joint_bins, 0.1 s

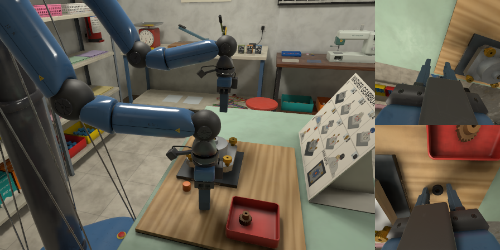R joints -2 18 68 0 -86 0, 537 -200 868, 0 0 -100, 4 -100 0, 44. L joints -4 25 78 0 -102 0, 584 180 984, 0 0 -100, -8 -100 0, 35. Torso joints 825. Base. Camera 577 -752 1367, -13 89 -44, 99 13 -3

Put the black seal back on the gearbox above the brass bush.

128 128 127 128 129 128 58 128 128 128 128 128 128 94 128 128 128 128
